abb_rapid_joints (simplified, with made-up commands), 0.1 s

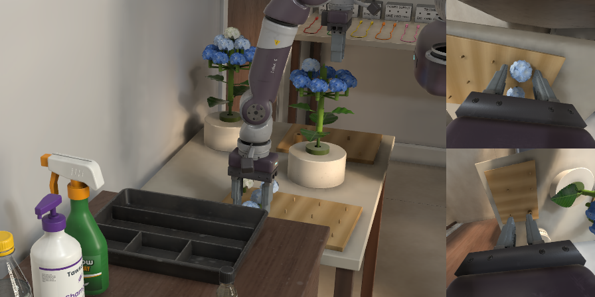R joints 4 12 36 113 0 21 -4, 357 -210 979, -1 0 -100, 0 100 0, 25. L joints 15 60 34 72 1 13 -110, 440 293 762, 0 0 -100, 100 -6 0, 54. Torso joints 784. Base. Camera 88 1640 1446, 28 -89 -37, -95 -30 2
T_ROB_R: MoveAbsJ [4.1,11.6,35.5,112.8,-0.2,20.6,-4.0], v10, fine, tool0;
T_ROB_R: g_MoveTo 24.6;
T_ROB_L: MoveAbsJ [15.4,60.1,34.0,72.2,0.8,13.5,-109.8], v10, fine, tool0;
T_ROB_L: g_MoveTo 53.7;
Set_torso [783.8];
Set_base [0.0,0.0,0.0];

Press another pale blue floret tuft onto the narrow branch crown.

T_ROB_L: MoveAbsJ [15.4,60.1,33.9,72.2,0.8,13.5,-109.7], v10, fine, tool0;
T_ROB_L: g_MoveTo 13.7;
Set_base [-0.2,0.0,0.0];
